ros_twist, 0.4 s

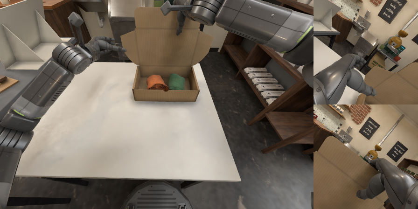R 723 -82 251, 59 10 -80, 79 13 60, 75, tips 15 2 124, 21 92 125, 4 92 126, -12 92 122, -27 92 108. L 678 175 176, 59 -73 -34, -78 -63 0, 90, tips 15 6 125, 21 -99 125, 4 -99 126, -13 -100 122, -27 -97 106. Base. Head 0 43. Camera 148 1 424, 62 0 -78, 0 -100 0

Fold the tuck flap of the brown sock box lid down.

right_twist: {linear: {x: 0.018, y: 0.003, z: -0.035}, angular: {x: 0.03, y: -0.19, z: 0.00}}
right_gripper: {position: 0.075}
right_thumb: {thumb_x: 0.000, thumb_y: 0.000, thumb_z: 0.000}
right_index: {index_x: 0.000, index_y: 0.000, index_z: 0.000}
right_middle: {middle_x: 0.000, middle_y: 0.000, middle_z: 0.000}
right_ring: {ring_x: 0.000, ring_y: 0.000, ring_z: 0.000}
right_little: {little_x: 0.000, little_y: 0.000, little_z: 0.000}
left_twist: {linear: {x: -0.001, y: 0.000, z: 0.001}, angular: {x: 0.00, y: 0.00, z: 0.00}}
left_gripper: {position: 0.090}
left_thumb: {thumb_x: 0.000, thumb_y: 0.000, thumb_z: 0.000}
left_index: {index_x: 0.000, index_y: 0.000, index_z: 0.000}
left_middle: {middle_x: 0.000, middle_y: 0.000, middle_z: 0.000}
left_ring: {ring_x: 0.000, ring_y: 0.000, ring_z: 0.000}
left_little: {little_x: 0.000, little_y: 0.000, little_z: 0.000}
cmd_vel: {linear: {x: 0.000, y: 0.000}, angular: {z: 0.000}}
head: {pan: 0.00, tilt: 0.00}
